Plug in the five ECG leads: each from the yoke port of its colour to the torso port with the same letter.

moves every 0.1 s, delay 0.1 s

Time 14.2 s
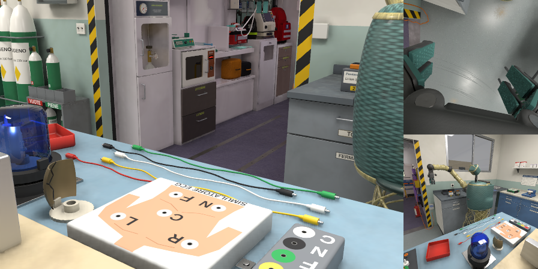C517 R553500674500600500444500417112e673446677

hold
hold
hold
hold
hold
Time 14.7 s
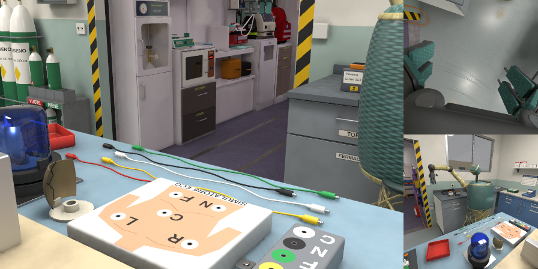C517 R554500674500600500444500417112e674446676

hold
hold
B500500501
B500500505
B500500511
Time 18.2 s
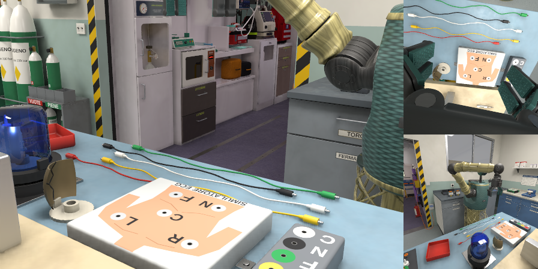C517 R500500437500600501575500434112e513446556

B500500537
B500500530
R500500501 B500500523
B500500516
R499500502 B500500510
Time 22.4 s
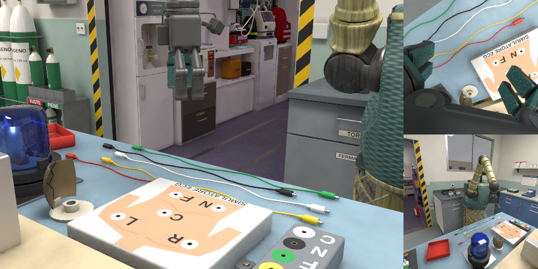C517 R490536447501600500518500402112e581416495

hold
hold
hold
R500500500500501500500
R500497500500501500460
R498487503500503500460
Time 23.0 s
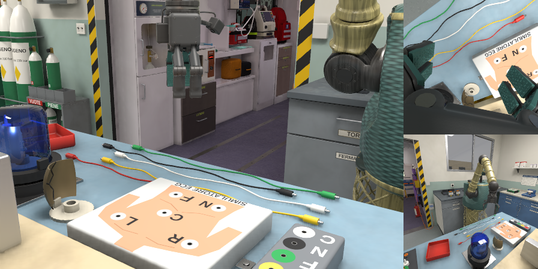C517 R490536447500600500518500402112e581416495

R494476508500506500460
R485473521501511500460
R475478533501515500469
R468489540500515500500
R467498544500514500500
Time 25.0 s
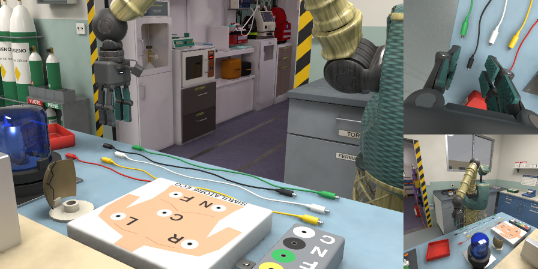C517 R442570510500600500443500418045e532433507

hold
hold
R501499500
hold
hold
R501499499
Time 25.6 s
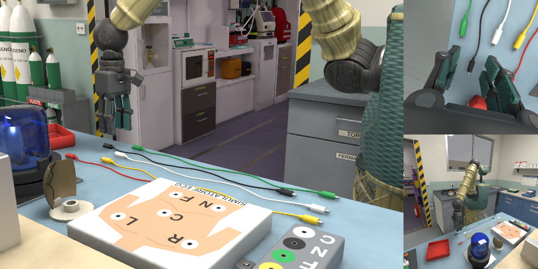C517 R442571510500600500443500418045e532433507

hold
hold
hold
R500508498500500500474
R499517497501499500500
R497521496
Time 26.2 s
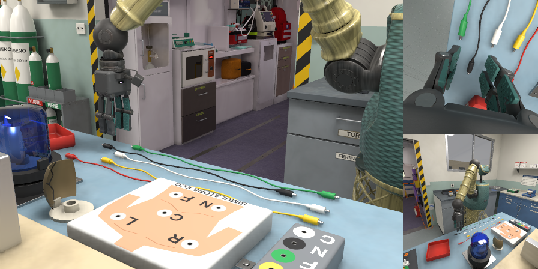C517 R442573509500600500443500418035e530435506

R497520496500499500500
R499517498
R500514499
R501511499
R501509500
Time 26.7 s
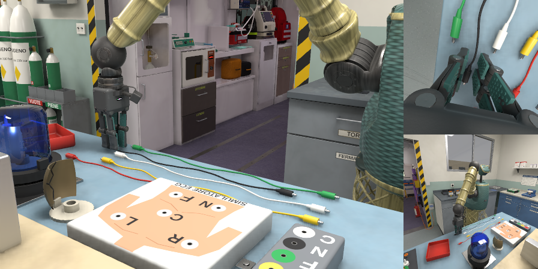C517 R441583508500600501444501417019e525440505

hold
hold
R500504500500500500491
R500504500500500500491
R500504500501500500491
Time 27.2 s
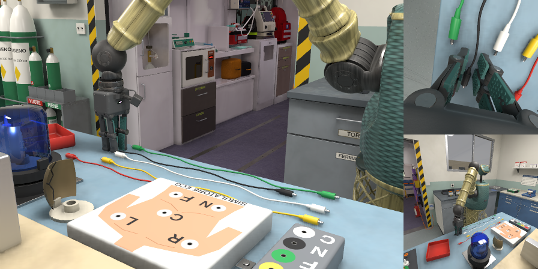C517 R441584508500600500444500417013e524440505

R500503500500500500494
R500503500500500500494
R500503500500500500494
hold
hold
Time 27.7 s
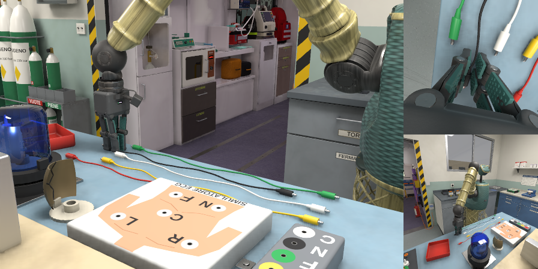C517 R441584508500600500444500417011e524440505

R502488498
R505472495499502498500
R511460490495504493500
R516458484491507488500
R520463478489508486500
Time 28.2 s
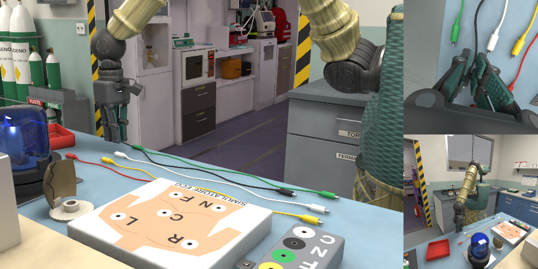C517 R444572505506600496441500419011e530434509

R525467472488508485500e510488517
R530468466488508486500e511488516
R533469462488508486500e511488517
R535474460487507487500e510489517
R535478459487507488500e510490517
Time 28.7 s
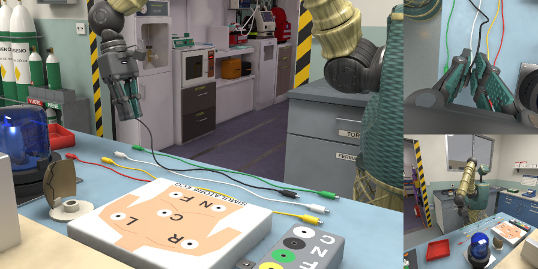C517 R460554486530591470429500430011e537427517

R536481457487507488500
R537483456487507489500
R537486456487507490500
R536488455487508490500
R535490454487508490500
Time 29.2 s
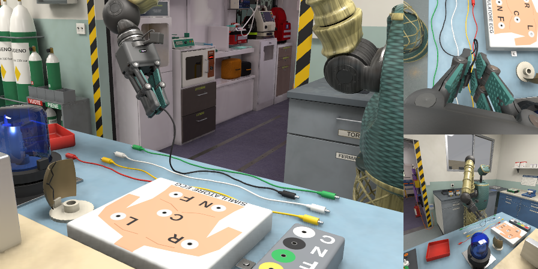C517 R478546466539577449421500439011e541423525

R536493454486507490500e495500516
R535496454486507491500e491503516
R534498453485508491500e485507518
R532501453484508491500e477512520
R530504453484508491500e469519521
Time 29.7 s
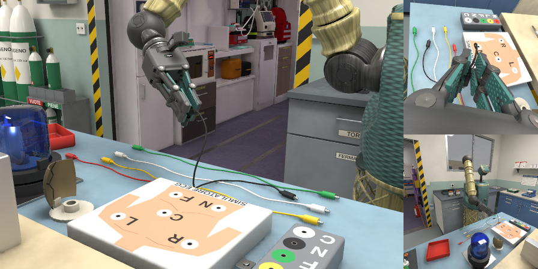C517 R497544439542552425413500451011e535425533

R527508455484508492500e462526521
R524511458483509492500e455534519
R518514462482509492500e449543516
R513518467483509493500
R506523472483508494500
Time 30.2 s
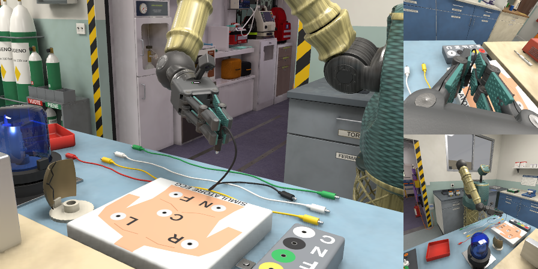C517 R509550417535521409407500464011e512444541

R499524477483508495500
R493525484487507496500
R490524491492505497500e474537491
R494515496496502499500
hold
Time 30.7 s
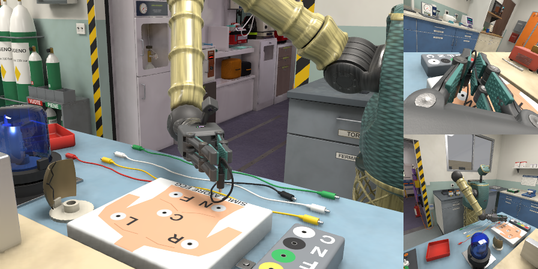C517 R506561409527500404404501473011e494466539

hold
hold
R501500499
hold
hold
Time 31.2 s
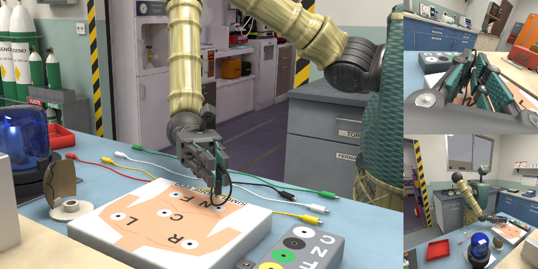C517 R506562409527500404404500473011e494466538

R501504499499500500500
R501509497
R500511498
R500508499
R501505500
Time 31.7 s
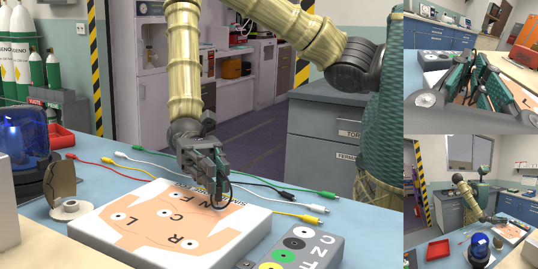C517 R506565408527499404404500473011e493470536

R501505500
hold
hold
hold
hold
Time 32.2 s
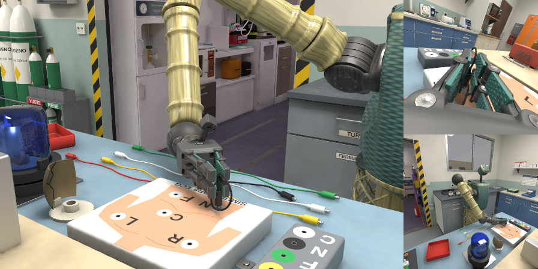C517 R506566408527499404404500473011e492471536

R500506500
R500509500
R500511499
R500512499
R499509499
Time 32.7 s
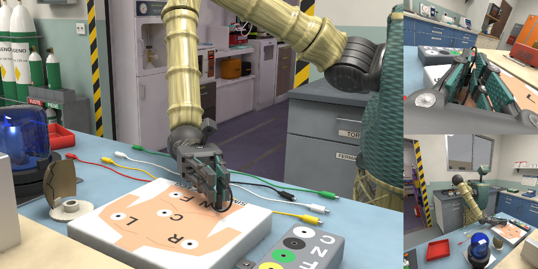C517 R506568408527498404404500473011e491473535

hold
R500509499
hold
R500508499
R500504498501500500500e502497495
R501499498500500500500e502497498
R501498498
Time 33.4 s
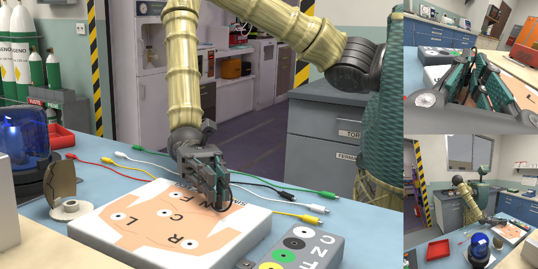C517 R506568408527497404404500473011e491472535

hold
hold
R501498498499500500511
hold
hold
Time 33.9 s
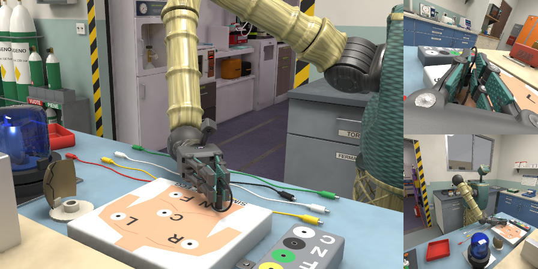C517 R506568408527497404404500473018e491472535

hold
R499494504503500501500
R496485510510500502500
R494477516514499504500
R492474520516496505500e539445509
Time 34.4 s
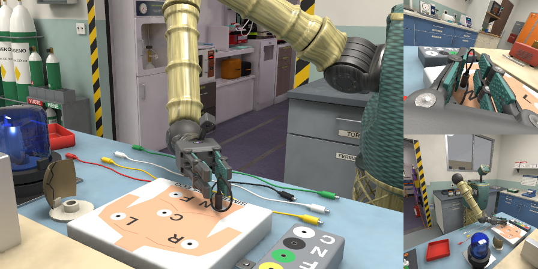C517 R505564411527506404404500473022e498461539

R487476522518494505500e545443500
R483478523518494506500e548446492
R480479525517494506510e548452485
R478481527517494506500
R474483528518493507500
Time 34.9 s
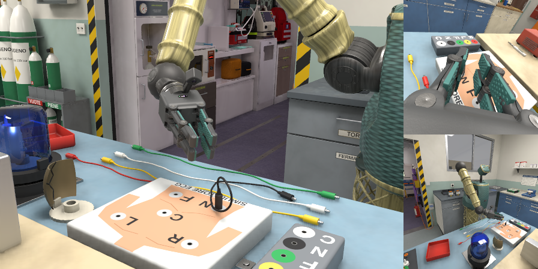C517 R495551425534540415407500463032e522435535

R472485530517493508500
R470487532517493508500e534480470
R468489533517493508500e527486468
R465491533517493508500e520492469
R463494534516492509500e512498472
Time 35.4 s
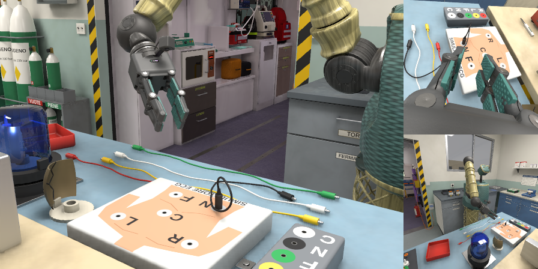C517 R479544442536568436413500451032e538425521

R461498535516492509500e506503473
R459500536515492510500e501506474
R459502536515492510500
R458505536515492510500
R457509537514492511500
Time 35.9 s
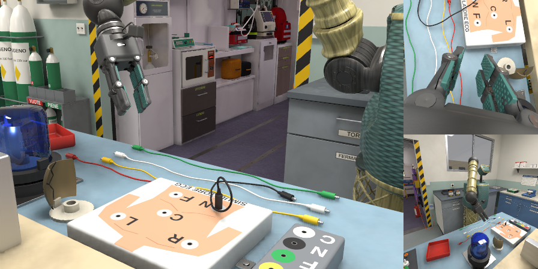C517 R459544459530586459420500440032e538428509

R457513536514492511500
R459517534513491511500
R460521532513491512500
R461526531513490513500
R465531528512490513500
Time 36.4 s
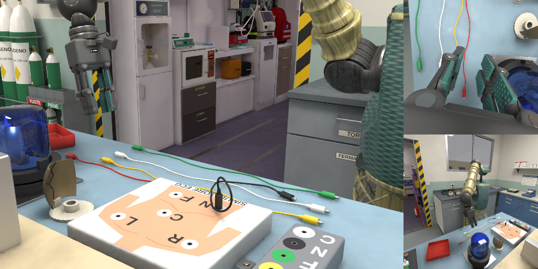C517 R437552478516597484430500428032e530437501

R470536523511490513500
R476541518510490512500
R484540512508492510500
R492534507505495507500
R498523503503497504500
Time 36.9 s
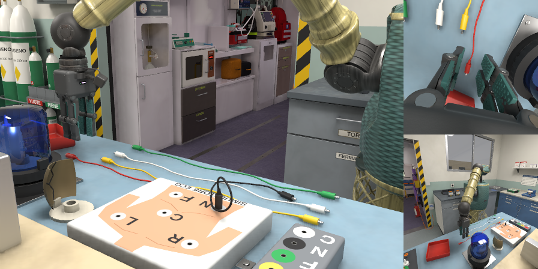C517 R424572487498600502443500418032e524446493

hold
R501502500
hold
hold
R499507498500499501487
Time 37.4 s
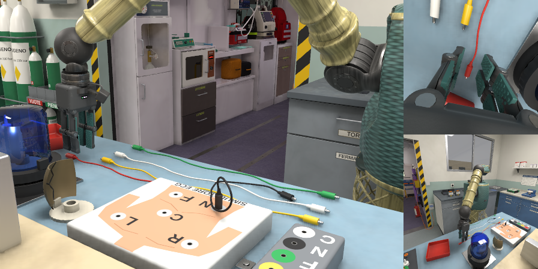C517 R423576488496600503444500417032e523447492

R498513497500498501500
R498515498
R499514500
R501511500
R501508500
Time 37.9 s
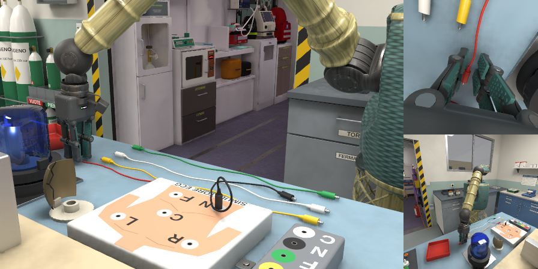C517 R423583487495600503446500416019e520451492

hold
R501502500500500500490
R501502500500500500481
hold
hold
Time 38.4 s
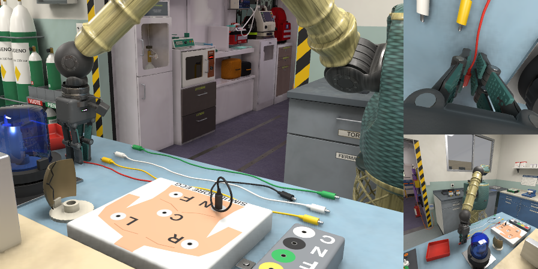C517 R423583487495600503446500416012e520451492

hold
R500502498
hold
R500502499
hold
R501499499
